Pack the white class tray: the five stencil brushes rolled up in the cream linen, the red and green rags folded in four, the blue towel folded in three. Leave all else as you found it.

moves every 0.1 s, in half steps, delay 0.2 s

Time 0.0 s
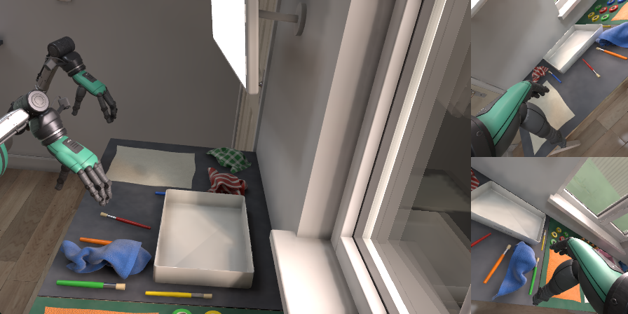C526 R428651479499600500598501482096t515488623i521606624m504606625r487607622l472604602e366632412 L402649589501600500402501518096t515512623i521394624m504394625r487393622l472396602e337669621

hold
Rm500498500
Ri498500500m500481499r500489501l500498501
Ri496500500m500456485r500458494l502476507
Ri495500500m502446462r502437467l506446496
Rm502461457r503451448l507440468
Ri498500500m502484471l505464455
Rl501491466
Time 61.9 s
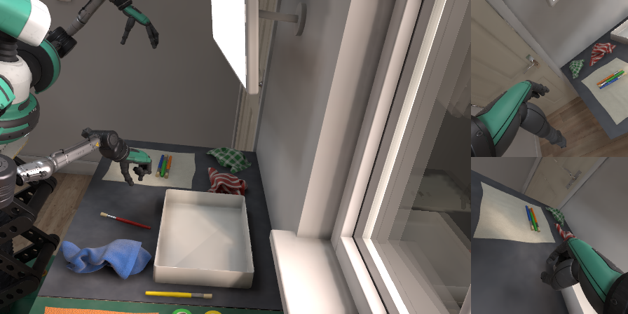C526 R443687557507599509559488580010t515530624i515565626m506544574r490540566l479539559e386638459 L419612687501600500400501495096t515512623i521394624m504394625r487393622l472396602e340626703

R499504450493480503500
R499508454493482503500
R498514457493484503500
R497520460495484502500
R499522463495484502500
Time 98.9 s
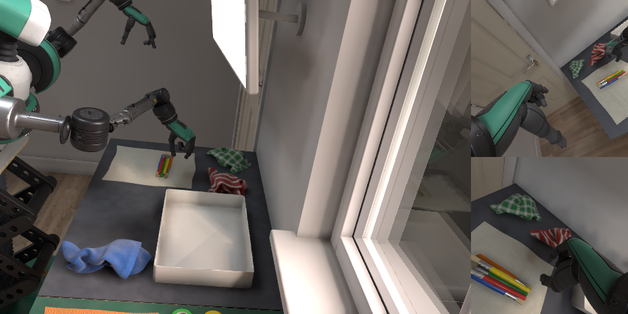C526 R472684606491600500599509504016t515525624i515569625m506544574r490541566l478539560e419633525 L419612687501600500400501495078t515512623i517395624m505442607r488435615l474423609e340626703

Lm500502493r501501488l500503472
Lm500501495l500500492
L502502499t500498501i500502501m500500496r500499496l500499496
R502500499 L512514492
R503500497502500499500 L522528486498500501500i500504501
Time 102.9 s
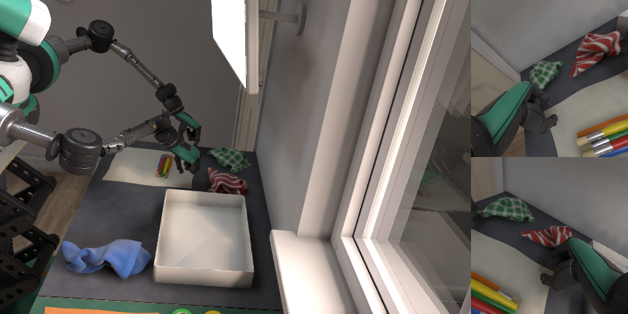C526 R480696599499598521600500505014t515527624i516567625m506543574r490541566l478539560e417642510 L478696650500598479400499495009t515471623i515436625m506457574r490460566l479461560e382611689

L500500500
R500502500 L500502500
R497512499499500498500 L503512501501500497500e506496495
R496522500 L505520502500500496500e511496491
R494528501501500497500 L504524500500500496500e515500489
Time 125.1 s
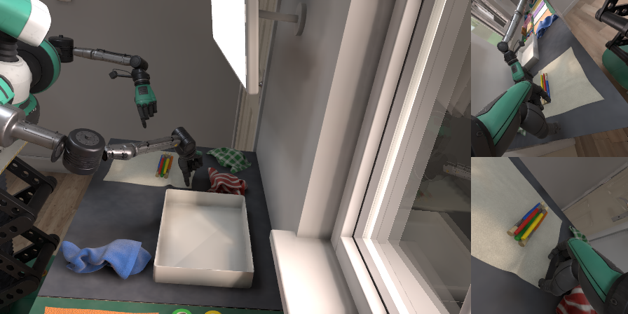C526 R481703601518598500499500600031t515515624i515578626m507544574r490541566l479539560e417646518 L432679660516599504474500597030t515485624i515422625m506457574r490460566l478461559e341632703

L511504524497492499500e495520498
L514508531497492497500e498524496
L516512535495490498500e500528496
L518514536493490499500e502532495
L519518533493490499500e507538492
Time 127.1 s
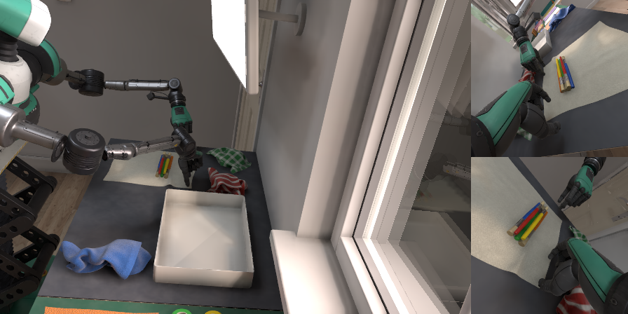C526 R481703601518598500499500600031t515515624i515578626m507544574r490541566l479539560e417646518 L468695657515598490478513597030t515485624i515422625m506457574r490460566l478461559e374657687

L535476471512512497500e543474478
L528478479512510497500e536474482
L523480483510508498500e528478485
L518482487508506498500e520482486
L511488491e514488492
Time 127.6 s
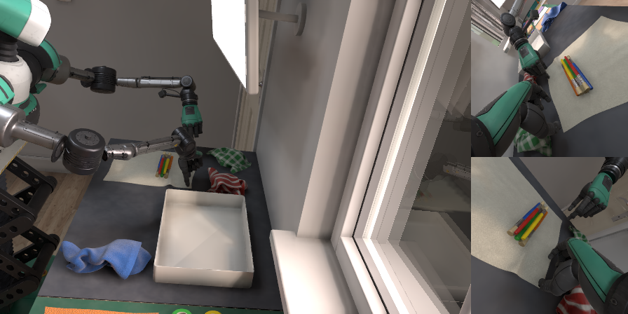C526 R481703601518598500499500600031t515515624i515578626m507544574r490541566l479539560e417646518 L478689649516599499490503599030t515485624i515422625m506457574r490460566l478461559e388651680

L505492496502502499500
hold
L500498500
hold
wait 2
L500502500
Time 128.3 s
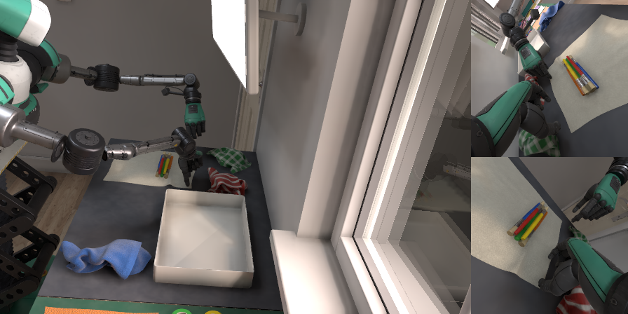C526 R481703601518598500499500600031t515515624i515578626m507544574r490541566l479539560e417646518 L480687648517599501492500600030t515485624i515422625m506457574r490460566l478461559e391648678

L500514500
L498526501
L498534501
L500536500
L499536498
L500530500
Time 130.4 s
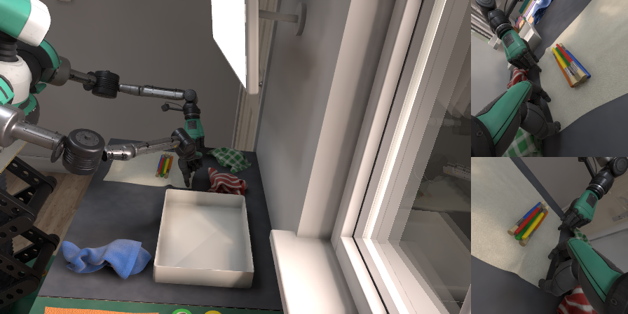C526 R481704601518598500499500600031t514515624i515578626m507544574r490541566l479539560e417646519 L481703648517598501492500600030t515484624i515422625m506457574r490460566l478461559e392653675

hold
Rt501502500i500499500 Lt500499500
Rt502508500i501493500m500500499r500500499l500500499 L502506499t500494500i500505500m500500499
R501504502t502513499i501488499m500500497r500500497l500500497 Lt501488499i501511499m500500497r500500497l501499498
R500504504t502518497i501484497 L501506497t501482497i501517497
Rt502518496i501485497m500500497r500500497l501500497 L501506497t502483497i502517497m500500497r500500497l501500497
R501504506t500495501i499507502m500500502r500500502l500500502 L500504496m500500497r500500497l500500498
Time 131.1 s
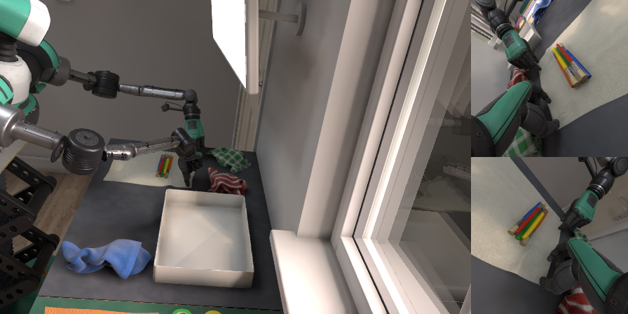C526 R481704601518598500499500600019t514522624i516569624m507544572r490541564l479539558e417646519 L481703648518598501492500600020t515477624i515428625m506457572r490460564l479461558e392653675

R501502506t500489503i499510503r500500502l500500502 L499502494t501496500i500503500l500500498
R500502504t500486503i499511502r500500502 L499502494t500502501i499497501m500500499r499500500l500499500
R499504503t500492502i499505501m500500502r500500501l500500501 L499502494t499507502i498492502m500500502r500500502l500500502
R501506502 Lt499510502i498491502m500500505r500500504l500500503
R501506502t501500500i500498500 L500504496i499494502r500499503
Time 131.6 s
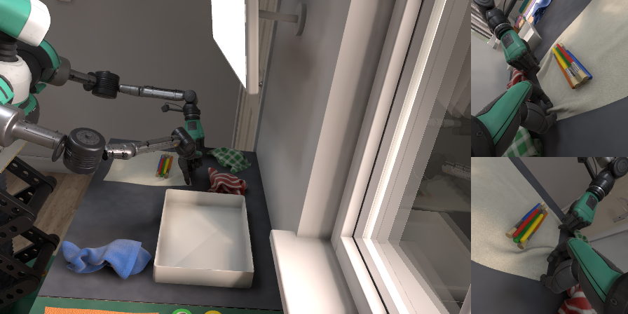C526 R481704603518598501499500600019t514523624i515571625m507544573r490540565l479539559e417646520 L481703647517598502492500600003t516466622i516439623m506457569r490460562l479460556e392654675

Rt501508499i501494499m499500500 L501504497t500507502i500496502r500500502l500500502
Rt502515497i502488497m500500497r500500498l500500498 L501504497i499496502r500500502
R501506502t502520495i502485496r500500497l501500497 L501506497t500503501i499495501r500500501
Rt502516496i501488497m500500497r500500497 Li499494501
Rt501506499i500497500m500500497r500500497l501501497
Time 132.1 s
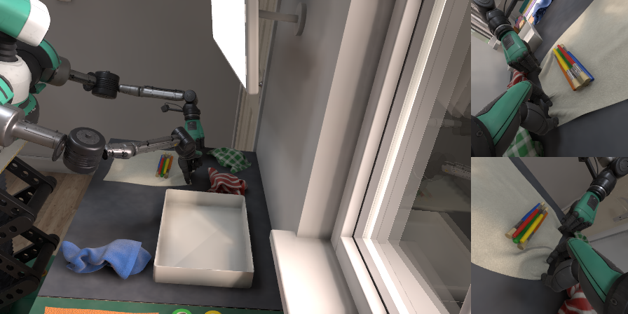C526 R481704603518598500499500600007t514530623i516563624m506543573r490540565l478539558e417646521 L481703646517598502492500600014t515475625i515435625m506457574r490460566l479461559e392654674

Rt500498501i499503501m500500497r500500497 Lt500501500
Rt500497502i499504502m500500497r500500497l500500498
Rt500496502i499504502m500500497r500501497l500500498
Rt500496502i499504502r500501499l500501499
Ri499503501m500501500r500501501l500501501 Lt501500500
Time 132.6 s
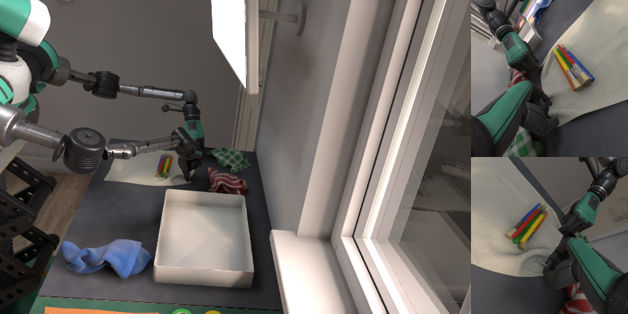C526 R480704604518598500499500600000t516539622i516558623m507544568r490540560l479540554e417646521 L481703645518598502492500600016t515475625i515433625m506457574r490460566l479461559e392654674

Rm500500502r500500502l500500502 Li499495500
Rt500498501m500500503r500500502l500499502
Rt500497501i500502501r500500502l500500502 Lt500499500i499498501
Rt500496501i500502501m500500502r500500502l500500502 Lt501495499i501504499
Rt500494501i500504501m500500502r500500502l501499502 Lt501489498i502512498m500500498r500500498l500500498
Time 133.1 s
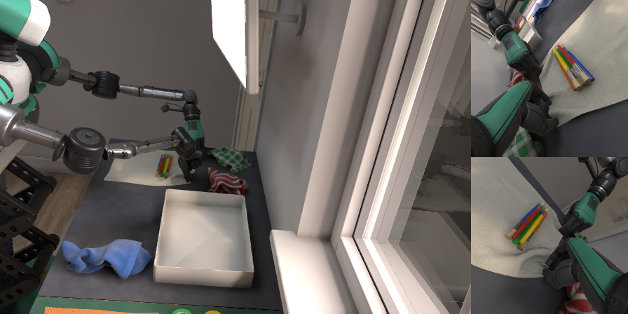C526 R480704604518598501499500600000t515537623i516560624m507544569r490541561l478540555e417646521 L481703645518598502492500600017t515475624i515430625m506457574r490460566l479461559e392654674

Rt500492501i499505501m500500502r500500502l501499503 L500506500t501483495i503518495m500500497r500500497
R502504499498500501500t500492501i499506501m499500502r500500502 Lt501485496m500500497r500500497l501500497
Rt500493501i499506501m499500502 Lt501492498i501507498m500500497r500500497
Rt500494501m500500502r500499501l500500501 Lt500500501i500499501m500500497r500500497l501499498
Ri499505500m500500502r500499501 Lt499502501i499498501m500500497r500500497l501500498
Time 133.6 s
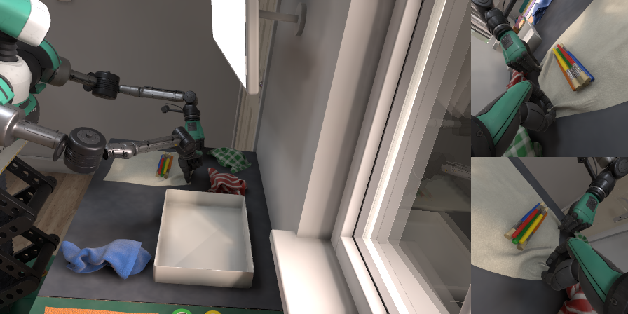C526 R481704604518598500499500600008t515530624i516563625m506544572r490541565l479539559e417646521 L481703645517598502492500600000t516461621i517446622m507457571r490460563l479460557e392654674

Rt500499500i499502500 Lt499503501i499498501l500500498
R500506500 Lt500504501i499497501l500500499
Rt501506499i501494499m500500499l500500499 L501502497t500507503i499493503m500500507r500500506l500501505
R500506500t502513497i502488497m500500497r500500497l500500497 Lt500507503i499493503r499498505
R501506502t502518495i503483495 L501504497i499493502r500500505
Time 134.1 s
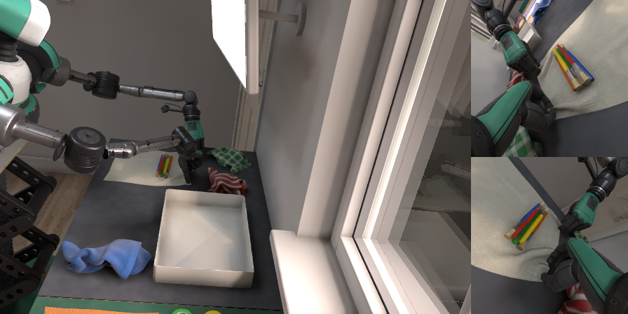C526 R481704604518598500499500600012t514528624i515566625m506544574r491540566l479539560e417646522 L481703645517598502492500600000t515463622i516444623m507457568r490460560l479460554e392654674

Rt502514496m500500497r500500497l501500497 L501506497t500498500i500501500
R502502504t501508498m500500497r500500497l501501498 L501506497t501491498i501507498m500500498r500500499l500499499
Rt501508498i501494498m500500497l501501498 L501506497t501484495i502513496m500500497r500500497l501500497
R501502502t501509497i501493498m500500497r499500497l500500498 L500506496t502483494i502513495m500500497l501500497
R501502502t501509497i501492497m500500497l500500498 L500504496i502511496m500500497r500500497l501500497
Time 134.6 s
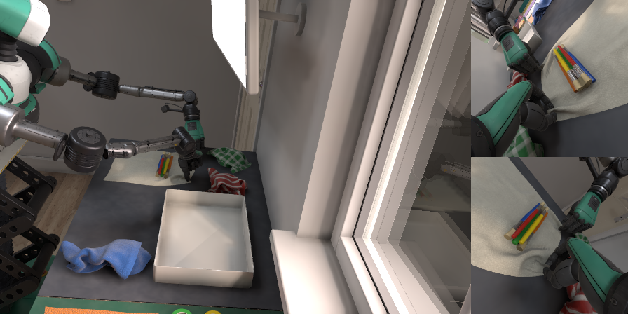C526 R481704604517598500499500600000t516540622i517554622m506544570r491540561l479540555e417646522 L481703645517598502492500600000t515462624i517445624m507457573r490460565l479461559e392654674

Rt501510497i501491497m500500497r500501497l500500498 Lm500500497r500500497
Rm500500497l500501498 L501504497m500500497r500500497l500500498
Rm500500497r500501498l500501498 Lt502486495m500500497r500500497l500500498
Rt501511496i501490496m500501498r499501499 Lm500500497l500500498
R501502502i502490496m500501498l500501499 Lm500500497r500499497l500499498
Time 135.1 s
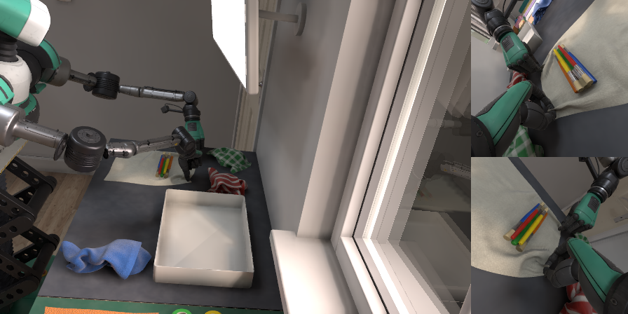C526 R480704605517598500499500600000t515540622i517554623m506544565r490541557l479541552e417646523 L481703644517598502492500600000t515461623i517446624m507456568r491460560l479461554e392654674

Rr500502499 L501504497m500500497
Lm500500497l500499499
Lm500499498r499499499l500499499
hold
Lr499499499l500499499
Lr500498499
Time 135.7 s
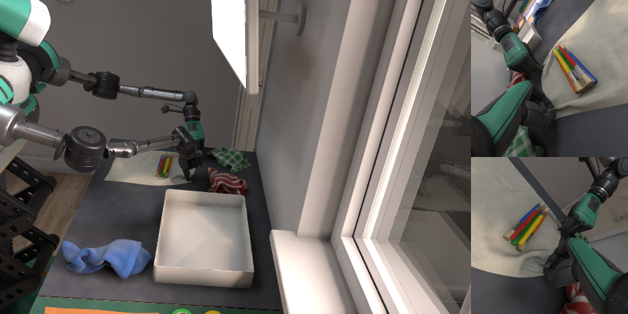C526 R481704605518598500499500600000t515540622i517554623m506545562r490543556l478542551e417646523 L481703644517598502492500600000t515461623i517446624m507455563r490459556l478459551e392654674

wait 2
R500498500 L497500499499500498500
R497492499501500497500 L496494500
R497486499500500496500 L496488502500500496500i501511496
R495484498500500496500t501508498i501493498 L496484500499500494500t501487495
R494484501500500496500t500503500i499498500 L493484499499500494500t501492497i501506498m500500499
R496484500501500493500 L493486499500500496500t501495499i501503499
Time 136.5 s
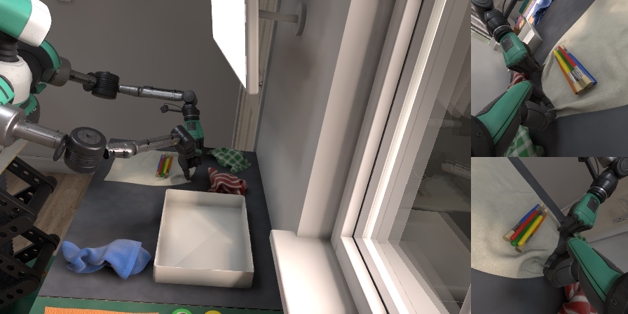C526 R480703605519598500499500600000t515540622i517554623m506545562r490543556l478542551e417646521 L481702644519598502492500600000t515461623i517446624m507455563r490457556l478458551e391654675

R493484499500500491500i500497499m500500501 L491486500501500493500m499500500
R489482501500500491500t501504499 L489484501500500491500i500503499m500500501r500500501l500500501
R487480500500500491500e502484475 L485482500500500491500
R482482499500500491500 L482480499500500491500
R479482498499500489500 L479482498499500489500t501495498
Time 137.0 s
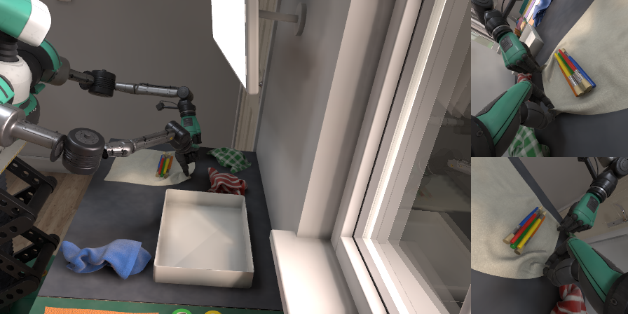C526 R479699605526597500499500600000t515540623i516555624m507545563r490543556l478542551e417644516 L479698644526597502492500600000t515461624i517446624m506455563r490457556l478458551e386654680

R478484499501500488500i501496499 L478484499499500489500
R478486501501500488500 L478486499499500489500e469490528
R478488499499500489500r500500501 L478488499499500489500
R478490499499500489500t500505499 L478492499499500489500
R478492499500498491500i500496499 L477494497502500490500
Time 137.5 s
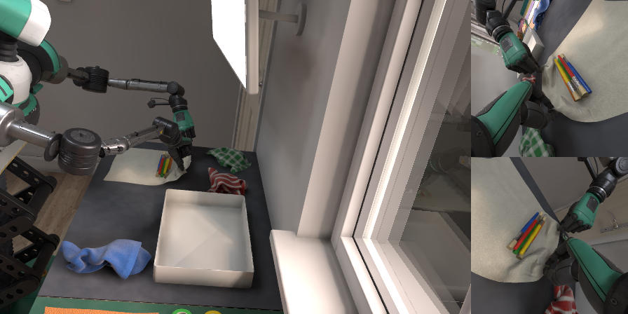C526 R474695605535594500499500600000t515540624i517555624m507545563r490543556l478542551e417641508 L474693643535594503492500600000t515461623i516445624m507455563r490457557l478458552e378653687

R478494499500498491500 L475494498502500490500
R476494500500500491500t501505498i501495498e497490484 L475494498499500489500
R476494500500500491500t501506498i501494498 L476494500499500489500
R478494499500500491500 L476496500500500491500
R480496500500500491500 L479498498499500494500
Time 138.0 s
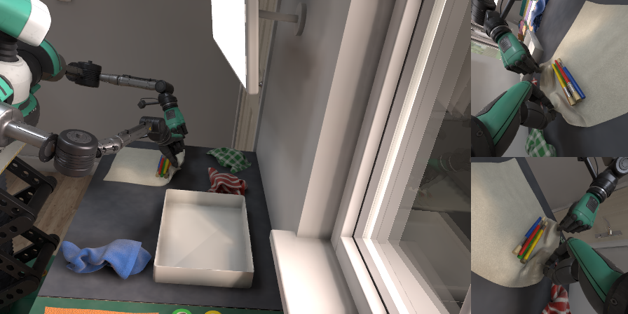C526 R468693604544590500499500600000t515540624i517555625m507545563r490543557l478542551e416639503 L468691643544590504491500600000t515461623i516445624m507455563r490457557l478458552e369651693

R485496500499500494500 L484498499500500496500
hold
hold
R500500500
hold
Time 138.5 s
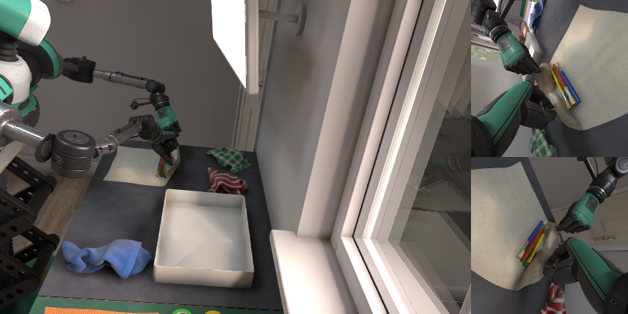C526 R464691604550587500499500600000t515540624i517554624m507545563r490543557l478542551e416639501 L463690643550587504491500600000t515461623i516445624m507455563r490457557l478458552e363648696

hold
hold
hold
L501498497
hold
L500500500
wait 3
R493500499500500496500 L493500499500500496500
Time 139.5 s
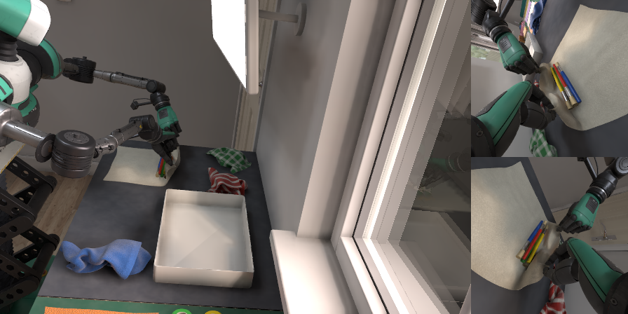C526 R464692604549587500499500600000t515540624i517554625m507545563r490543557l478542551e416639501 L464690643549587504491500600000t515461623i516445624m507455563r490457557l478458552e363649696

R487502500501500493500 L487502500501500493500
R482504499501500493500 L482502499501500493500
R482504499498500492500 L482502499501500493500
R481504498498500492500 L482504499500500491500
R481504498500500491500e498504490 L482506499500500491500
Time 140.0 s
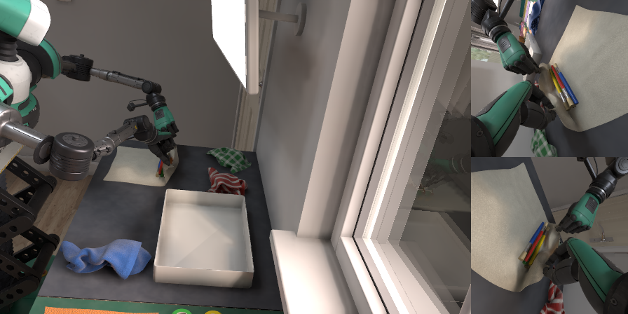C526 R461692604553585501499500600000t515540624i517554625m507545563r490543557l478542551e415640499 L461691643553584505491500600000t515461623i516445624m507455563r490457557l478458552e360647697

R482506499500500491500 L482504499500500491500
R482506499500500491500 L482504499500502491500
R482506499501500493500 L482506499499502494500
R482508499499500494500 L482508499499500494500
R484510499499500494500 L484510499501500493500
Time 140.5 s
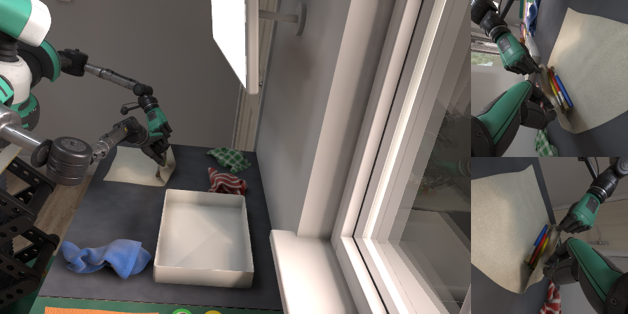C526 R457694604560580501498500600000t515540624i517554625m507545563r490543557l478542551e414642497 L457692642560580505492500600000t515461623i516445624m507455563r490457557l478458552e354643700

R485512500499500494500 L484512499501500493500
R487512500499500494500 L484512499499500494500
R487510500501500493500 L485512500500500496500
R487510500 L487510501500500496500
R489508501500500496500 L490508498500500496500
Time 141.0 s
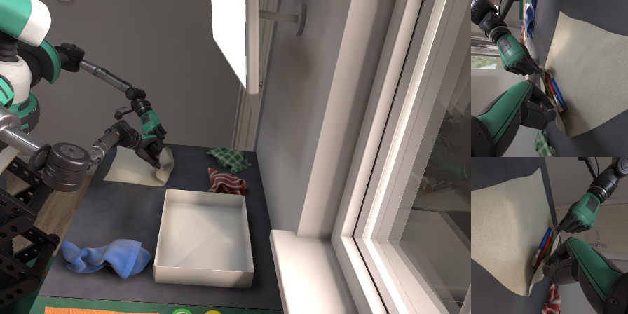C526 R453696604565576501498500600000t515540624i517554625m507545563r490543557l478542551e413646496 L452695642565576505492500600000t515461623i516445624m507455563r490457557l478458552e350639701

R494506501 L495504498
R497502499 L498502501
hold
hold
hold
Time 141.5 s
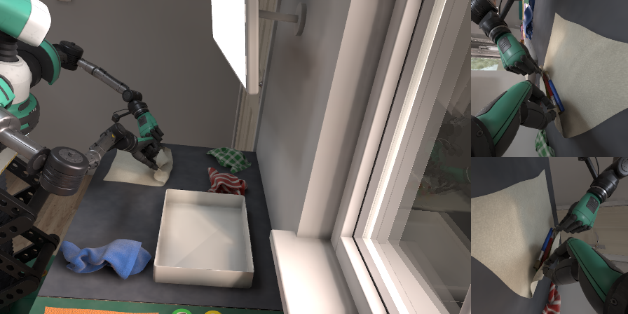C526 R451698604567574501498500600000t515540624i517554625m507545563r490543557l478542551e412649496 L451696642567574505492500600000t515461623i516445624m507455563r490457557l478458552e348637702

hold
hold
R500500500
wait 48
R496502500 L496502500501500497500
R493504499501500497500 L491504500
R491506500500500496500 L488506499501500497500
R491506500 L490506498500500496500
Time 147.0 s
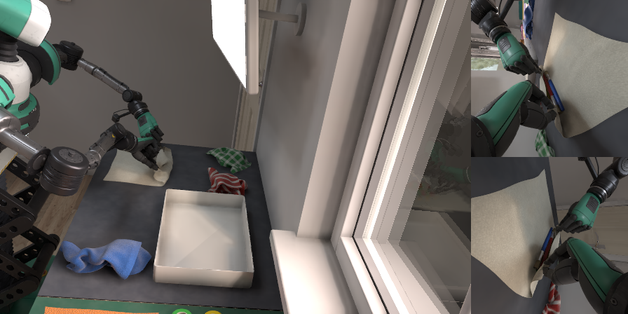C526 R451698604567574501498500600000t515540624i517554625m507545563r490543557l478542551e412649496 L451697642567574505492500600000t515461623i516445624m507455563r490457557l478458552e348637702

R489506501499500498500 L491506500
R491504500501500497500l500500501 L491504500499500498500
R493502499t500503499i500497499m500500502r500499502 L493502499
R495500498499500498500t500498500i499502500m500498507r499500504l501498505 L496500500t500496499i500503499m500500501
R495500498t500495501i499504501m500499509r500499504l501498506 L496500502t500498500i500501500m500500502r500501502l501501502
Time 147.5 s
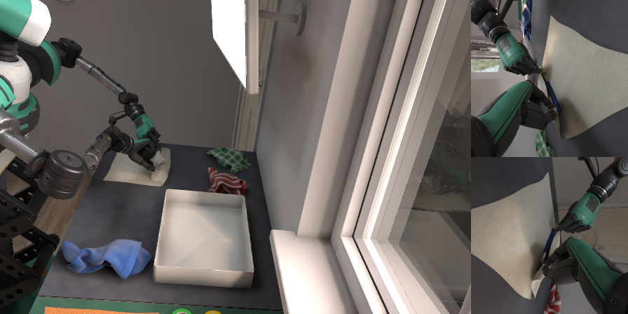C526 R449700604569572501498500600000t515540624i517554625m507545563r490543557l478542551e411651495 L448698642569572506492500600000t515461623i516445624m507455563r490457557l478458552e346635702

R497502497t500494501i499505501m500500504r500498507l500499503 L495500502t500503501i499497501m499500504r500504504l501501503
R497500497t500493501i499506501m500500502r500498504l500500502 L495500502t500507501i499494501m499501508r500501504l500501504
R497500497t500497500i500502500m500500502r500499503l500500502 L496500502t500506501i499495501m500501505r500501507l500501503
R497500497t500495500i499504500 L497500503t500507500i499493500m500500502
R494500496t500499500i500501500m500500502r500500501 L495500504t500502500i500498500m500500502l500500502
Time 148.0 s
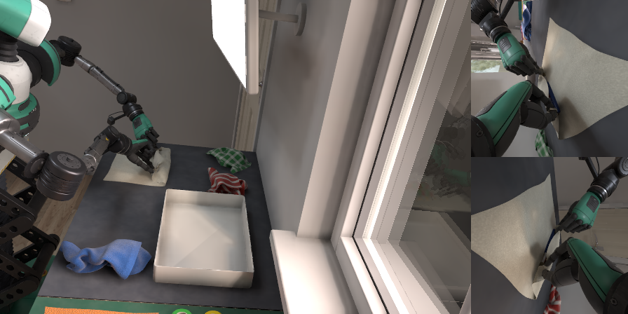C526 R448700603569572501498500600003t515534625i516560626m507544571r490540565l478540557e410652495 L447699642569572505492500600000t515463624i516442625m506456568r490460560l478459555e345633703

R491496495501502502500t500495500i499506500l501500501e501492497 L491498504t500506500i499494500l500500502
R489494494500502504500t500499500i500502500 L486494504501498502500t500502500i500498500m500500502
R484492494501502506500t500494500i500506500l500499501 L485490505501498506500t500506500i500494500m500500502
R482490495499502507500t500499500i500501500 L482490504500498509500t500502500i500498500l501500501
R481488493500502509500t501494500i500506500 L480488505500496509500t500506500i499494500
